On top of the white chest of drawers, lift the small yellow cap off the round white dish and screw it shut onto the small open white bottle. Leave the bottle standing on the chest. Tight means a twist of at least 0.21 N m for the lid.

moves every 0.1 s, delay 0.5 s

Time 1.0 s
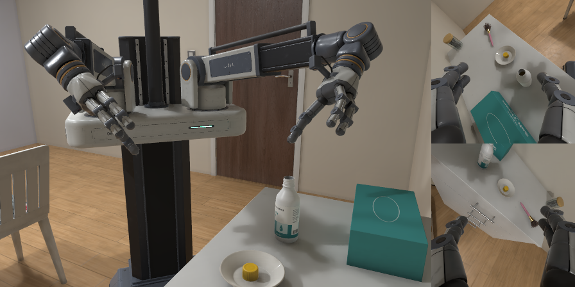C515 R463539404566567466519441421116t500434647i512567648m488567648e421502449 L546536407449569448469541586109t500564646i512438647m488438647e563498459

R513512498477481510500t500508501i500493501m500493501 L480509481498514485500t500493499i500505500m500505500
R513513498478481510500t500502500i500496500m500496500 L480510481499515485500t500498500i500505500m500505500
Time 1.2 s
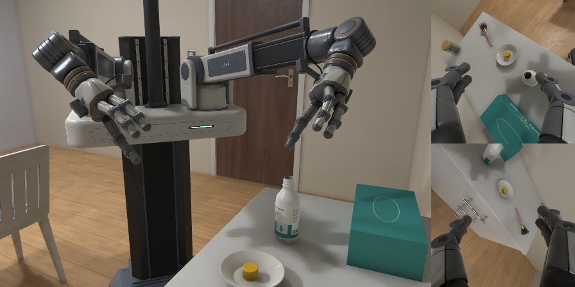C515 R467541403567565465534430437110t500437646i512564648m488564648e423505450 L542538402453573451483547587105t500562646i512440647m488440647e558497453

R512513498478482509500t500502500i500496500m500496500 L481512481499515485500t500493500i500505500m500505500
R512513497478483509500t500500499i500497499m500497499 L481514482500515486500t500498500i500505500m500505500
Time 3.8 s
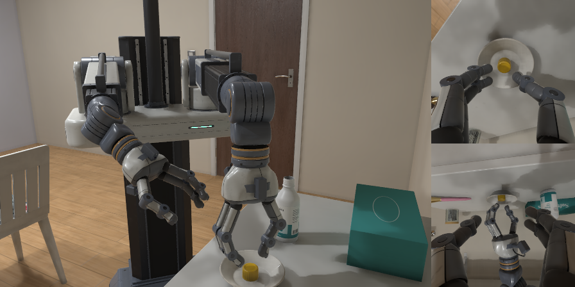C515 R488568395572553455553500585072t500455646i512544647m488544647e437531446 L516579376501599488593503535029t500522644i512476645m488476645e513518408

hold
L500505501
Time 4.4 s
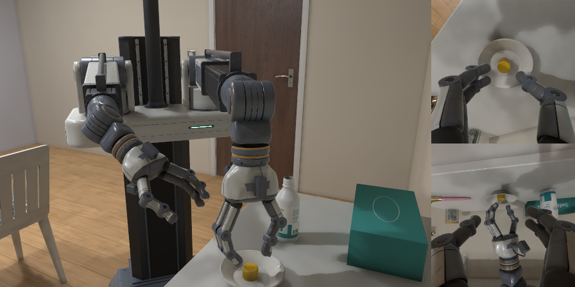C515 R488568395572553455553500585073t500454646i512545647m488545647e437531447 L516578376501599488593503536040t500529646i512472646m488472646e513518408

L500507501t500497500i500503500m500503500
L500504501t500496499i500502500m500502500
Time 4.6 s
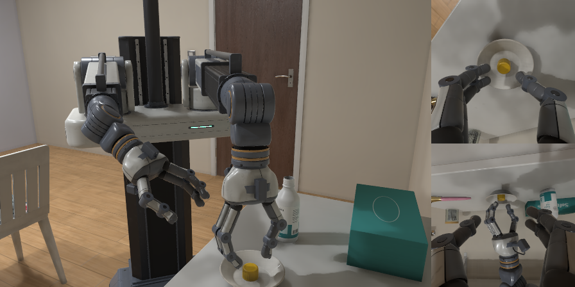C515 R488568395572553455553500585073t500454646i512545647m488545647e437531447 L517581376501599488593503536040t500529646i512472646m488472646e513520408

Lt500498500i500502500m500502500
Lt500497499i500501500m500501500
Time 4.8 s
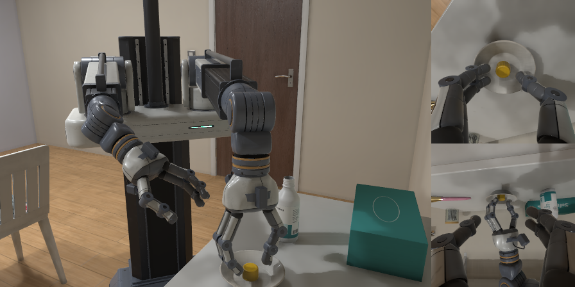C515 R488568395572553455553500585073t500454646i512545647m488545647e437531447 L517584376501599488593503536040t500529646i512472646m488472646e513523408

L499500501t500494498i500504499m500504499
Lt500491498i500506499m500506499
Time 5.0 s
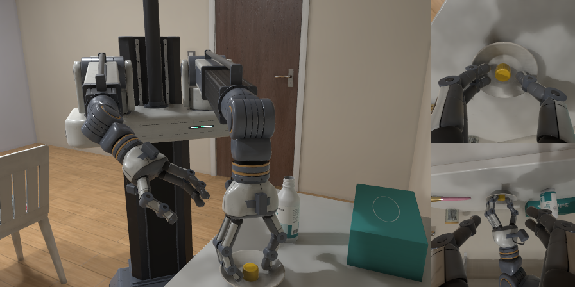C515 R488568395572553455553500584073t500454646i512545647m488545647e437531447 L517586376501599488593503536039t500529646i512472646m488472646e513524408

Lt500494499i500505499m500505499
hold
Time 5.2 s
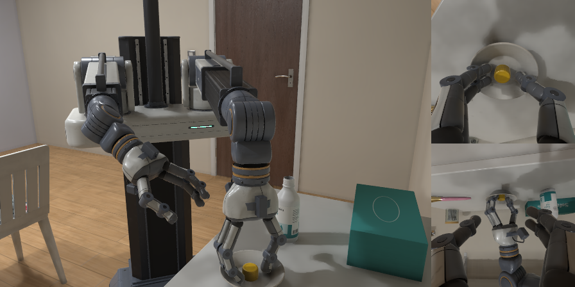C515 R488568395572553455553500585073t500454646i512545647m488545647e437531447 L517586376501599488593503536036t500527645i512474646m488474646e513525408

Lt500497500i500504500m500503500
Lt500496500m500503500
Lm500503500
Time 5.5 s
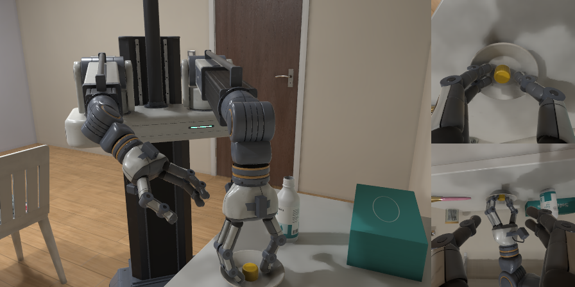C515 R488568395572553455553500585073t500454646i512545647m488545647e437531447 L517587376501599488593503536030t500523644i512476646m488476646e513525408

Lt500495499i500505499m500504499
L500498501m500505499
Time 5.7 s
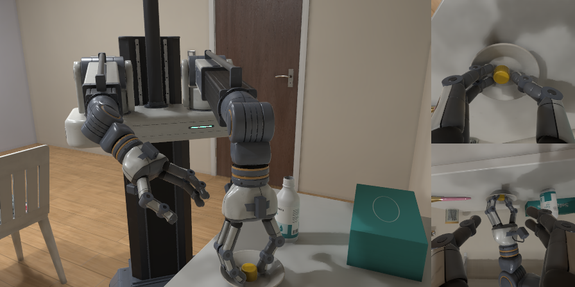C515 R488568395572553455553500584073t500454646i512545647m488545647e437531447 L516587376501599488593503536022t500519644i512479645m488479645e513525408

L500493502500498499500t500495498i500506499
L500484504500494499500
R504499504500499500500 L500470507500489500500t500494498
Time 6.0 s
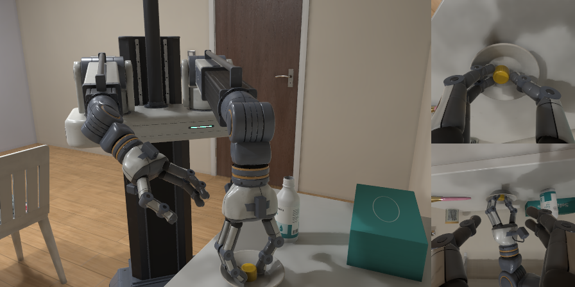C515 R488568395572553455553500584073t500454646i512545647m488545647e437531447 L516587376501599488593503536021t500518644i512480646m488480646e513525408

R509499508500498500500 L502459511500484500500
R518499514500497500500 L504456516500482500500
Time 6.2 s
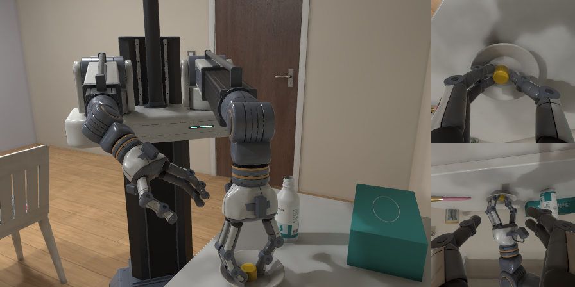C515 R488568395572553455553500584073t500454646i512545647m488545647e437531447 L517587376501599488593503536020t500518644i512480646m488481646e513525408

R525499519500495500500 L506456519500481500500
R529500521500494500500 L510459522500481500500
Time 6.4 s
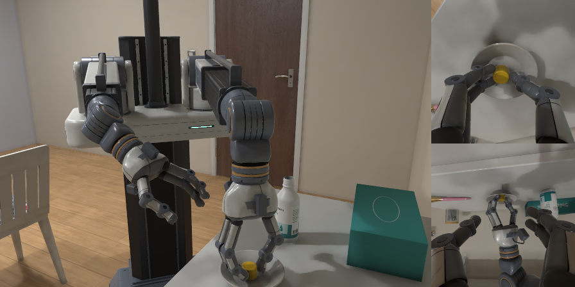C515 R488568395572553455553500585073t500454646i512545647m488545647e437531447 L517584377502599488592503539020t500518644i512481646m488481646e512522409

R529500521500494500500 L513462525500482500500
R530500520500495500500 L516466528501482500500
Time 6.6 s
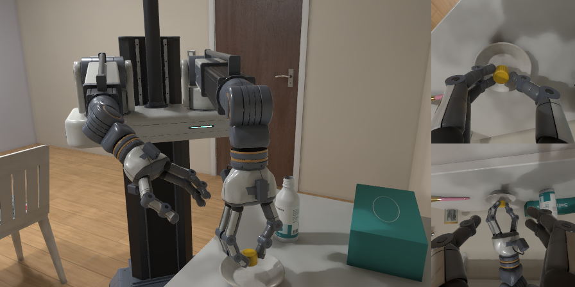C515 R490568396572553456552500585073t500454646i512545647m488545647e439531447 L517576379504599488587503549020t500518644i512481646m488481646e512515411

R530501520500495500500 L518471531501482500500
R531502518500494500500 L522478534500481500500
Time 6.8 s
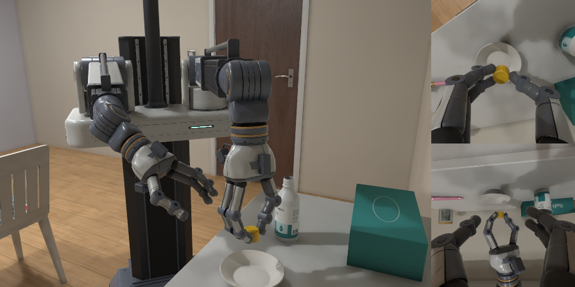C515 R495568400574553458549500587073t500454646i512545647m488545647e442531449 L518567383505599489579503561020t500517644i512480646m488481646e512508414

R531502516500494500500 L524485535500481500500
R527502511500494500500 L522493531501482500500
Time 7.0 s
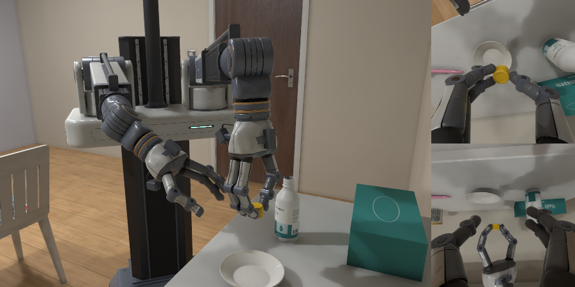C515 R502568404575553462546500589073t500454646i512545647m488545647e446531451 L521559388507599489570503571020t500517644i512480646m488481646e514501419

R521502507500494500500 L519499524501482500500
R514502503500495499500 L513502515500485500500
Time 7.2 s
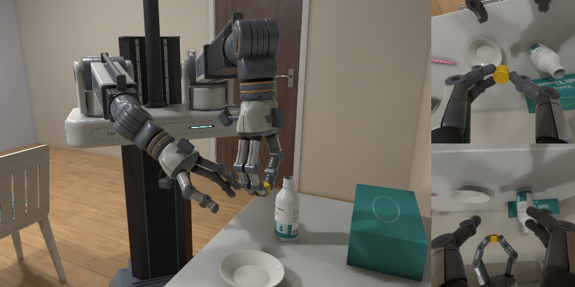C515 R508569408577553464542500591073t500454646i512545647m488545647e451532453 L525553394508599491560503580020t500517644i512480646m488481646e516496424

R509502501 L507502509500490500500
R504500500500498500500 L503500505500495500500
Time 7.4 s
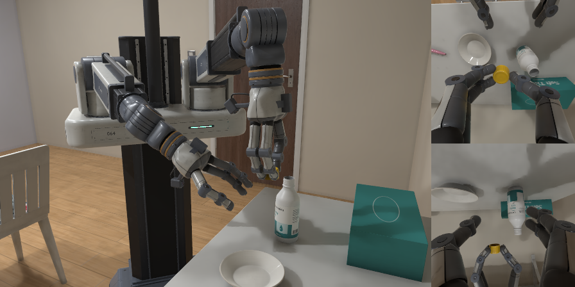C515 R515570412578553468538500592073t500454646i512545647m488545647e456532453 L530549402509599491547503588020t500517644i512480646m488481646e520493431

hold
hold
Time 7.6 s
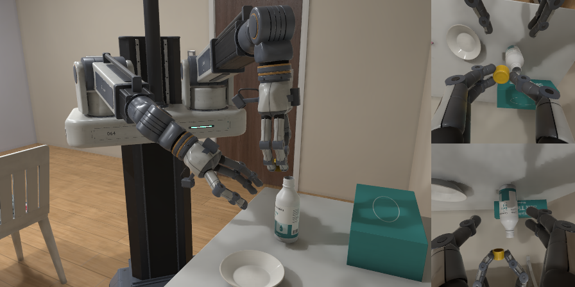C515 R520570413579554471534500594073t500454646i512545647m488545647e459533453 L535549407510599493535503594020t500517644i512480646m488481646e523493435

L499498500500500499500
hold
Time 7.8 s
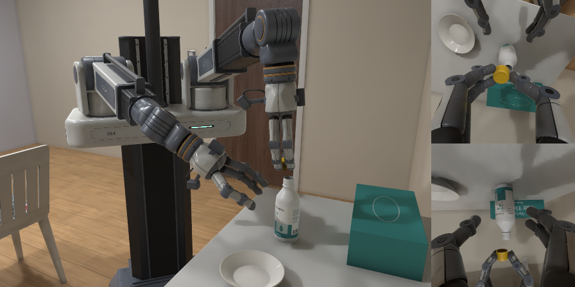C515 R522571413580553473532500595073t500454646i512545647m488545647e461534451 L536550409510599494528503596020t500517644i512480646m488481646e524494436

L500499501500500500500
R501499501t500501500i500499500m500499500 L500499501i500506498m500505499
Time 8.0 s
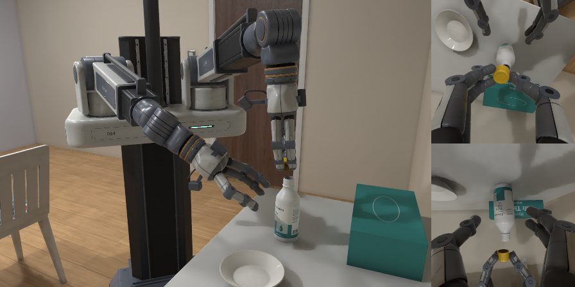C515 R523571413580553474531500595073t500454646i512545647m488545647e461533451 L537550409510599494526503597020t500517644i512480646m488481646e525494437

R506501499t500504500i500497500m500497500
R512503497t500502500
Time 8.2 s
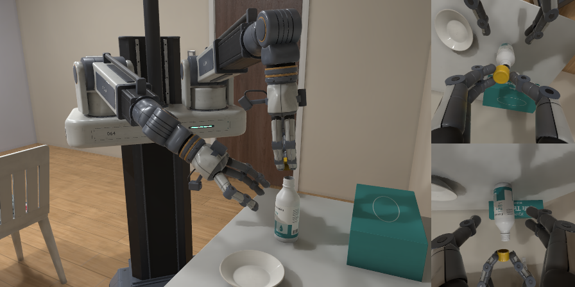C515 R522571413580553474531500595073t500454646i512545647m488545647e461533451 L537550409511599494526503597020t500517644i512480646m488481646e524494437

R518505495t500503500
R522507494i500497500m500497500
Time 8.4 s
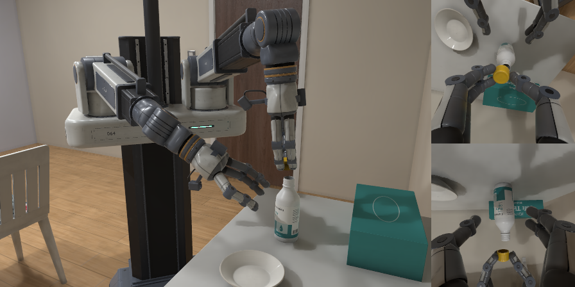C515 R522571413580553474531500595073t500454646i512545647m488545647e461533451 L537550409511599494526503597020t500517644i512480646m488481646e524494437

R521506494t500503500
R518505495i500497500m500497500
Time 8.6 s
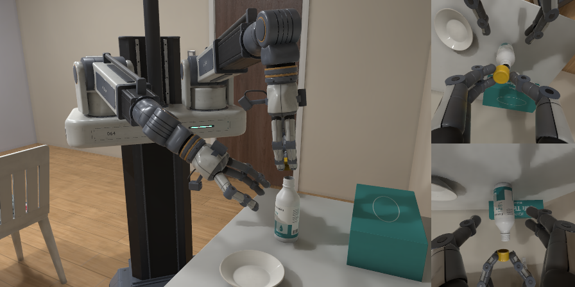C515 R524571413580553474531500595072t500455646i512544647m488544647e462534450 L537550409511599494526503597019t500518644i512481646m488481646e524494436

R513503497t500503500
R507501499t500501500i500499500m500499500
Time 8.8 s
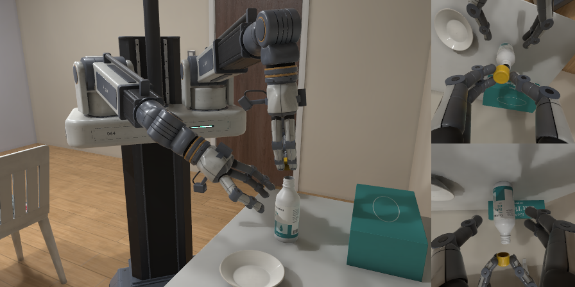C515 R527573412580553474531500595069t500457646i512542647m488542647e465535449 L537550409511599494526503597019t500518644i512481646m488482646e524494436

R502499500
hold
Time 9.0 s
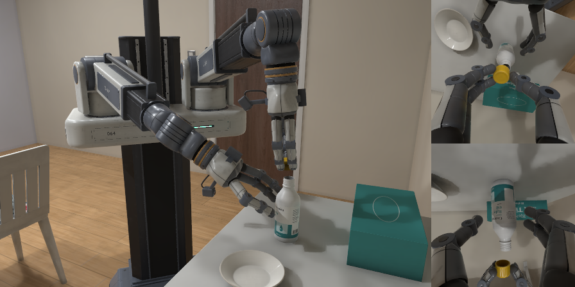C515 R532574410580553474531500595066t500458646i512541647m488541647e469537447 L537550409511599494526503597019t500518644i512481646m488482646e524494436

Rt500504500i500496500m500496500
Rt500512500i500488500m500488500
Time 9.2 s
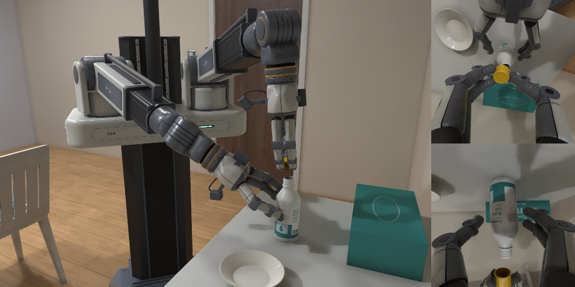C515 R535576409580553474531500595063t500460646i512540647m488540647e472538446 L537550409511599494526503597019t500518644i512481646m488482646e524494436

Rt500512500i500488500m500488500
Rt500504500i500497500m500497500
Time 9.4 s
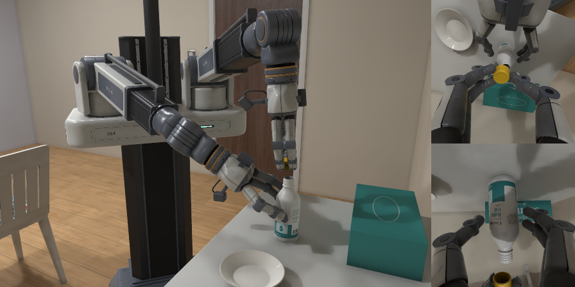C515 R536576409580553474531500595062t500460646i512540647m488540647e473538446 L537550409511599494526503597019t500518644i512481646m488482646e524494437

Rt500503499i500497499m500497499
Rt500507498i500496499m500495499
Rt500509498i500494499m500493499
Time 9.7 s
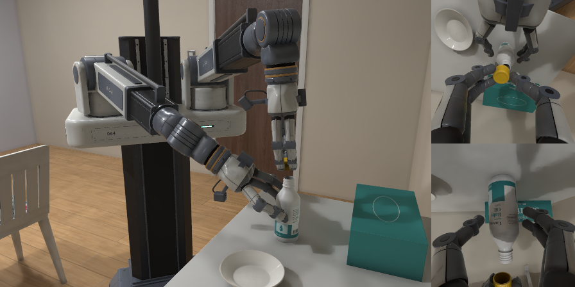C515 R536576409580553474531500595059t500462646i512538647m488538647e473538446 L537550409511599494526503597019t500518644i512481646m488482646e524494436

Ri500494499m500493499
Rt500509498i500493499m500492499
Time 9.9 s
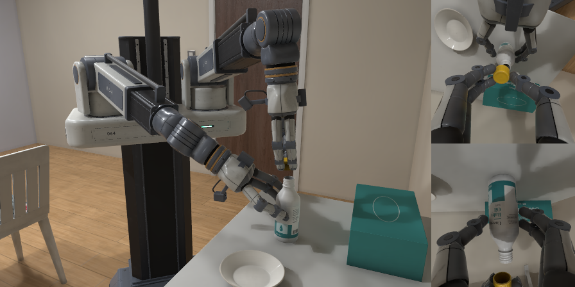C515 R536576409580553474531500595044t500469646i512530647m488531647e473538446 L537550409511599494526503597019t500518644i512481646m488482646e524494436

hold
hold
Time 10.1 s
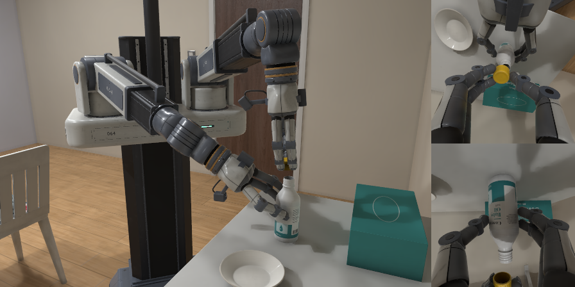C515 R536576409580553474531500595044t500469645i512530647m488531647e473538446 L537550409511599494526503597019t500518644i512481646m488482646e524494436

L502504504
L504510506
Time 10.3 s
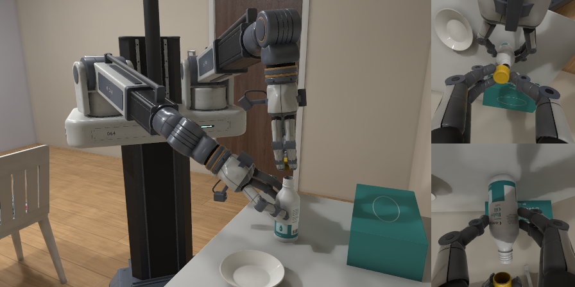C515 R536576409580553474531500595042t500471645i512530646m488531647e473538446 L537550409511599494526503597019t500518644i512481646m488482646e524494436

L503510505
L501507502
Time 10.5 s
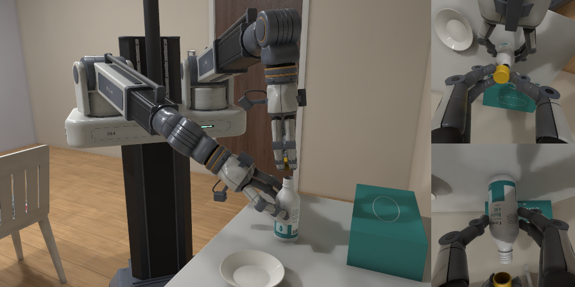C515 R536576409580553474531500595042t500471645i512529646m488530647e473538446 L537550409511599494526503597019t500518644i512481646m488482646e524494436

L500504501
hold
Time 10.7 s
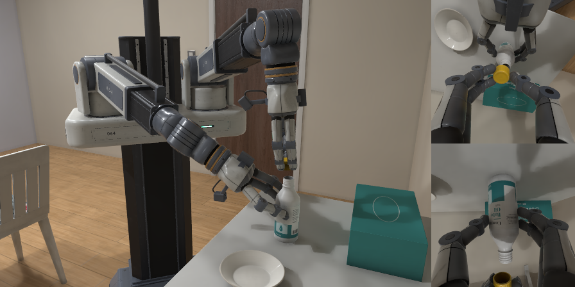C515 R536576409580553474531500595042t500471645i512529646m488530647e473538446 L537550409511599494526503597019t500518644i512481646m488482646e525495437

hold
hold
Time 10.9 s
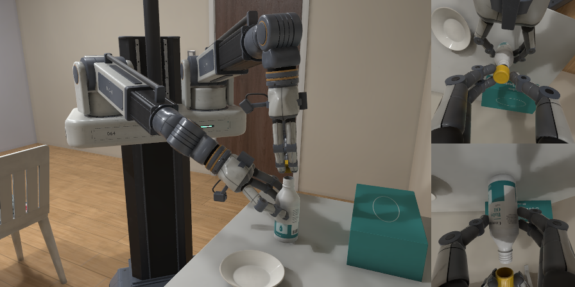C515 R536576409580553474531500595042t500471645i512529646m488530647e473538446 L538553410511599494526503597019t500518644i512481646m488482646e525497438

L499499500
L500500500
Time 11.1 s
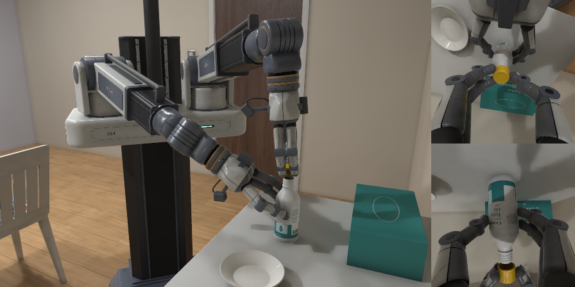C515 R536576409580553474531500595042t500471645i512529646m488530647e473538446 L538555410511599494526503597019t500518644i512481646m488482646e526498438

L500502500
L500503501
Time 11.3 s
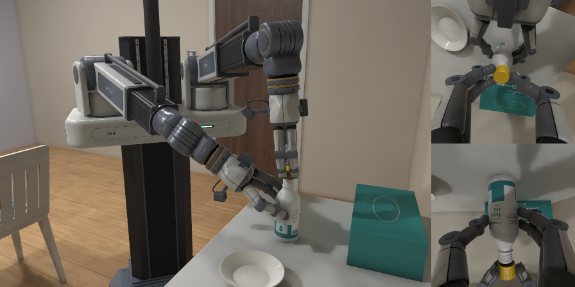C515 R536576409580553474531500595042t500471645i512529646m488530647e473538446 L538555411511599494526503597019t500518644i512481646m488482646e526498438

L499505501
L499506501
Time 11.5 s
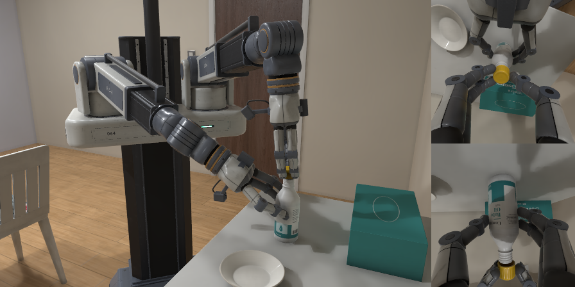C515 R536576409580553474531500595042t500471645i512529646m488530647e473538446 L538555410511599494526503597019t500518644i512481646m488482646e526498438

L499506501
L499504501
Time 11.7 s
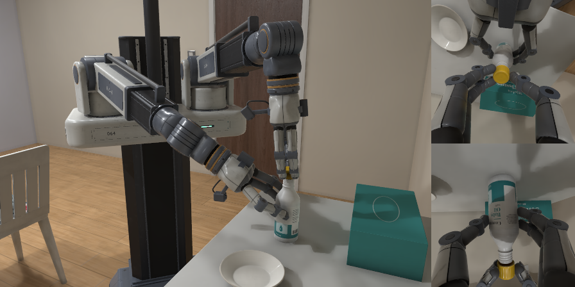C515 R536576409580553474531500595042t500471645i512529646m488530647e473538446 L538555410511599494526503597019t500518644i512481646m488482646e526499438

R500499501
hold
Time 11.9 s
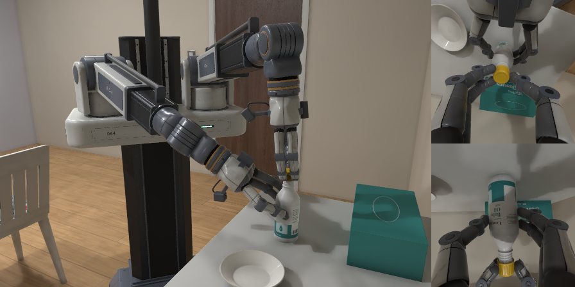C515 R536576409580553474531500595042t500471645i512529646m488530647e473538446 L538556410511599494526503597019t500518644i512481646m488482646e526500438

L500501501
hold
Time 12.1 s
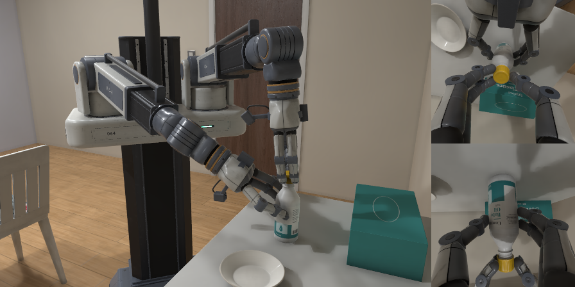C515 R536576409580553474531500595042t500471645i512529646m488530647e473538446 L538558410511599494526503597019t500518644i512481646m488482646e526501438

Lt500495499i500504499m500503499
L499500500t500498500i500502500m500501500
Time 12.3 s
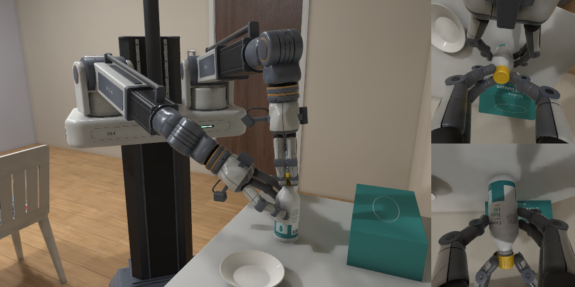C515 R536576409580553474531500595042t500470645i512529646m488530647e473538446 L538559410511599494526503597019t500518644i512481646m488482646e526501438

L499499500t500501500i500499500m500499500
L499499501t500502500i500498500m500498500
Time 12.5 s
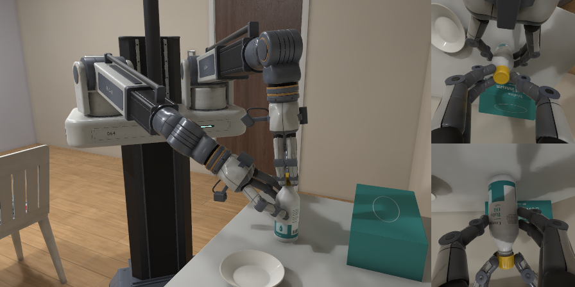C515 R536576409580553474531500595042t500470645i512529646m488530647e473538446 L538559410511599494526503597019t500518644i512481646m488482646e526501438

L500499501501500501500t500503500i500496500m500496500
L500499499503500506500t500504500i500495500m500495500
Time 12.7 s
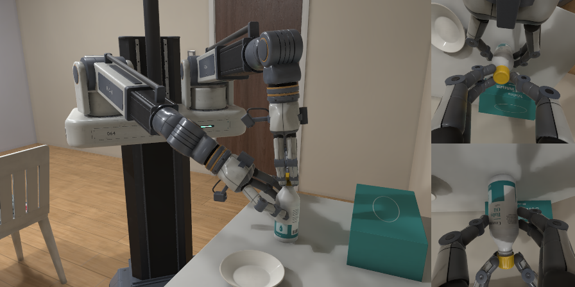C515 R536576409580553474531500595042t500470645i512529646m488530647e473538446 L538559410511599494526503597019t500518644i512481646m488482646e526501438

L500499498505496510500t500506500i500495500m500494500
L500498498504479508500t500505500
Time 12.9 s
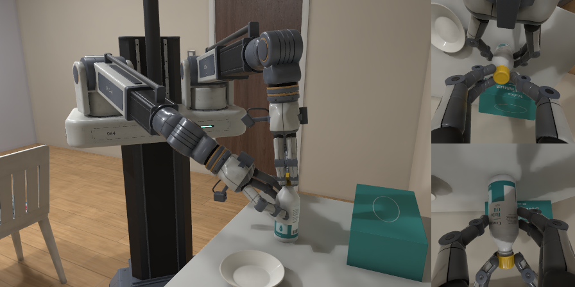C515 R536576409580553474531500595042t500470645i512529646m488530647e473538446 L538559410511599494526503597020t500518645i512481646m488481646e526501438

L500498500501460504500t500504501
L499498501500450501500i500499501m500499501
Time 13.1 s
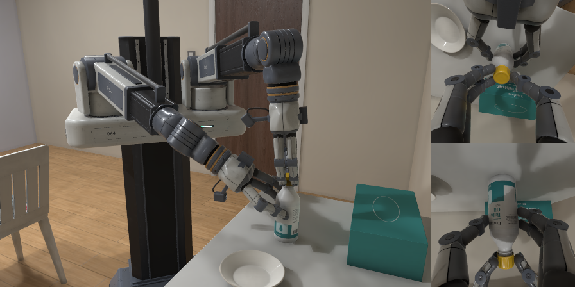C515 R536576409580553474531500595042t500470645i512529646m488530647e473538446 L538559410511599494526503597023t500520645i512480646m488480646e526501438

L499499501500448500500
L499499501500448500500
